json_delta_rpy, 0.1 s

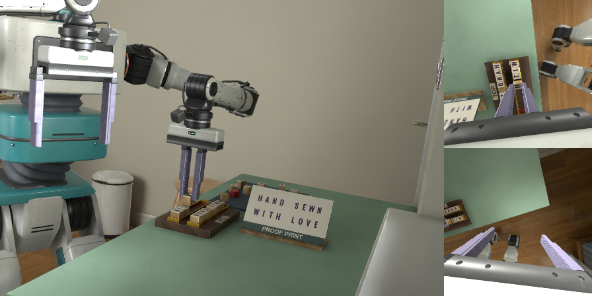R 417 -141 227, 0 0 -100, 0 -100 0, 128. L 368 206 71, 0 0 -100, -91 -42 0, 21. Base. Camera 1331 -632 418, -71 68 -17, 68 73 11

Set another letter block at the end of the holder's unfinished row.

{"left": {"position": {"x": 0.3, "y": -0.2, "z": -4.9}, "rotation": {"roll": 0.2, "pitch": 0.0, "yaw": 0.0}, "grip": 0.00}}
